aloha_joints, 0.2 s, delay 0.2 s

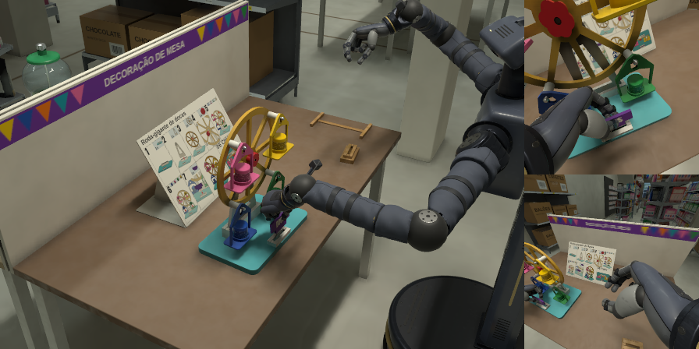R joints 108 38 -67 109 80 -72 87, 511 -11 418, 9 61 -79, 99 2 13, 20, tips 15 29 124, 24 64 126, 6 64 125, -10 40 66, -21 39 59. L joints 44 80 -44 91 99 -52 6, 539 436 93, -2 -34 -94, -100 6 0, 0, tips 14 -40 124, 22 -55 125, 5 -54 125, -10 -43 56, -22 -42 51. Torso joints 573. Base. Camera 2 1584 1049, 39 -75 -54, -89 -47 0
[0.771, 1.396, -0.776, 1.593, 1.732, -0.903, 0.103, 0.00, 0.014, -0.040, 0.124, 0.022, -0.055, 0.125, 0.005, -0.054, 0.125, -0.010, -0.043, 0.056, -0.022, -0.042, 0.051, 1.889, 0.656, -1.175, 1.896, 1.389, -1.263, 1.512, 0.20, 0.015, 0.029, 0.124, 0.024, 0.064, 0.126, 0.006, 0.064, 0.125, -0.010, 0.040, 0.066, -0.021, 0.039, 0.059, 0.573, 0.000, 0.000, 0.000]

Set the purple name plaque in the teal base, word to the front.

[0.752, 1.404, -0.778, 1.599, 1.739, -0.867, 0.092, 0.00, 0.021, -0.077, 0.103, 0.019, -0.034, 0.115, 0.005, -0.035, 0.113, -0.010, -0.043, 0.056, -0.021, -0.041, 0.051, 1.889, 0.656, -1.175, 1.896, 1.389, -1.263, 1.512, 0.21, 0.015, 0.029, 0.125, 0.024, 0.065, 0.126, 0.006, 0.064, 0.125, -0.010, 0.040, 0.066, -0.021, 0.039, 0.059, 0.573, 0.000, 0.000, 0.000]
